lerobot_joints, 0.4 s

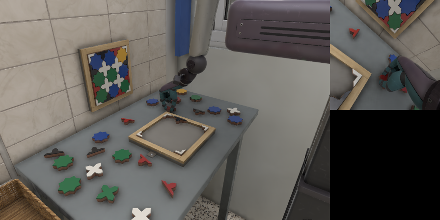R joints 37 86 8 94 -31 -33 -11, 480 -149 18, 0 0 -100, 100 7 0, 6, tips 15 30 125, 16 59 126, 7 43 74, -10 40 66, -21 39 59. Torso joints 972. Base. Camera -7 540 449, 52 -71 -47, -81 -59 -1
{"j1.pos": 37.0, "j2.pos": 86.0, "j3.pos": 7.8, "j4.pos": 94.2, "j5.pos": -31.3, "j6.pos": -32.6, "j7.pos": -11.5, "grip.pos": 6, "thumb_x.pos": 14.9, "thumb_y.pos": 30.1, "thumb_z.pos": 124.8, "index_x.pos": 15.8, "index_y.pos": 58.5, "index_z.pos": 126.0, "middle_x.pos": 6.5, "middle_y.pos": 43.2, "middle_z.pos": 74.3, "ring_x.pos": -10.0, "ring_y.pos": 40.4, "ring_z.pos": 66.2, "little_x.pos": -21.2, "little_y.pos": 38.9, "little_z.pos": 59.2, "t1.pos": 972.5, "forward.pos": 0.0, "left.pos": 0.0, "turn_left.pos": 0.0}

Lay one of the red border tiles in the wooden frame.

{"j1.pos": 35.8, "j2.pos": 78.8, "j3.pos": 7.4, "j4.pos": 102.6, "j5.pos": -24.6, "j6.pos": -34.8, "j7.pos": -11.4, "grip.pos": 0, "thumb_x.pos": 16.7, "thumb_y.pos": 44.2, "thumb_z.pos": 120.0, "index_x.pos": 18.2, "index_y.pos": 45.5, "index_z.pos": 120.4, "middle_x.pos": 6.6, "middle_y.pos": 43.4, "middle_z.pos": 69.2, "ring_x.pos": -10.0, "ring_y.pos": 40.4, "ring_z.pos": 61.2, "little_x.pos": -20.2, "little_y.pos": 39.9, "little_z.pos": 55.0, "t1.pos": 972.4, "forward.pos": 0.0, "left.pos": 0.0, "turn_left.pos": 0.0}
